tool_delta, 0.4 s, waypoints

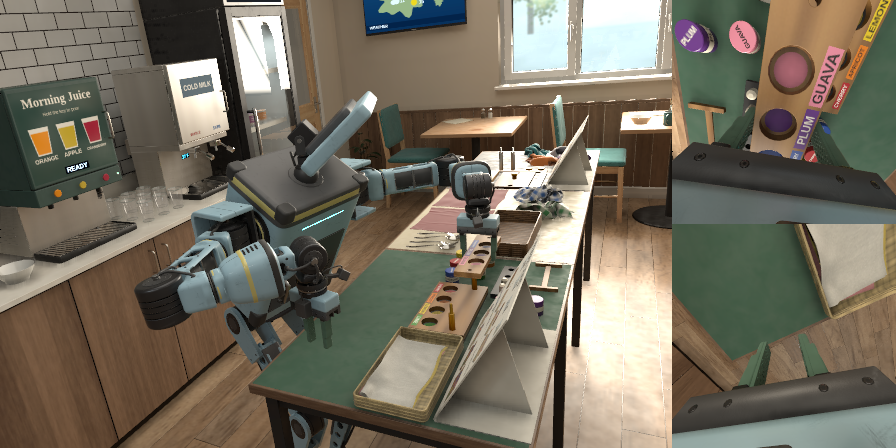R -113 636 1047, -1 100 0, 75 1 -66, 41. L 343 639 1422, 0 100 1, -89 -1 46, 73. Base. Camera 769, -4 33 94, 99 12 0

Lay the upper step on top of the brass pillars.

R500500500500500500500 L606516501499500501490 B500500500
